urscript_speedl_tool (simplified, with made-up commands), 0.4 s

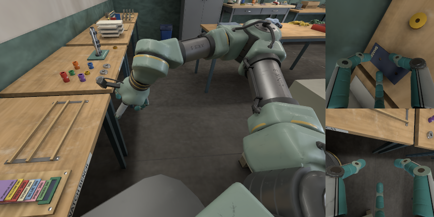R -133 326 377, -46 84 30, 35 -14 93, 72, tips 0 -44 146, 38 22 147, -38 22 146. L -791 441 -321, -55 83 -6, 31 27 91, 48, tips 0 32 147, 26 -15 147, -29 -18 147. Base. Camera 466, 0 66 75, 100 0 0

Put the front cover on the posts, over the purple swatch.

right: speedl(in_tool([0.000, 0.000, 0.000, 0.00, 0.00, 0.00]), a=5)
right: rq_move(126)
right: set_thumb([0.000, 0.000, 0.000])
right: set_index([0.000, 0.000, 0.000])
right: set_middle([0.000, 0.000, 0.000])
left: speedl(in_tool([-0.006, 0.004, 0.000, 0.00, 0.00, 0.00]), a=5)
left: rq_move(207)
left: set_thumb([0.000, -0.015, -0.002])
left: set_index([-0.020, 0.009, -0.005])
left: set_middle([0.019, 0.009, -0.006])
set_base([0.000, 0.000, 0.000])
